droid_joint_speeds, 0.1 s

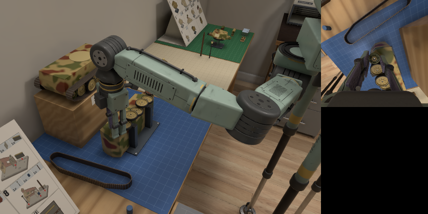R joints -72 101 81 83 -99 -100 -68, 723 275 132, 1 0 -100, 81 -58 0, 29. Torso joints 616. Base. Camera 470 790 667, 17 -76 -63, -97 -26 4

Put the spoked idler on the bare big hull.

[0.00, -0.03, 0.02, 0.02, 0.03, 0.02, -0.01, 1.00, -0.001, 0.000, 0.000, 0.00]
